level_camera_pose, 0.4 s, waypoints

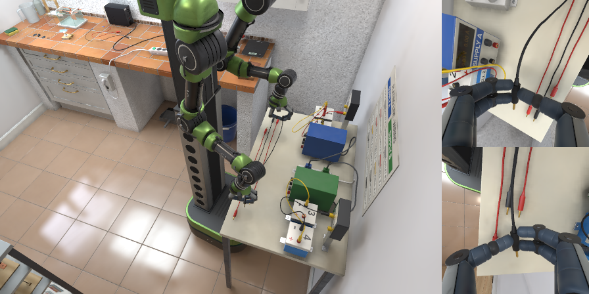R 62 1120 647, 21 98 4, 98 -20 -9, 5, tips 0 -11 127, 12 11 130, -12 11 129. L 280 1038 1068, 32 93 -20, -93 35 14, 5, tips 0 11 127, 12 -11 130, -12 -11 130. Base. Camera 1180, -3 76 65, 100 4 0
R516780412521598504598480491005t500500500i500500500m500500500 L570759517532593480407535514005t500500500i500500500m500500500 B500500500

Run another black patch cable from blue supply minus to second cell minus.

R520773438528593526588465531000t500513492i500488494m500488493 L598736507551577461414546478000t500487491i500512493m500513492
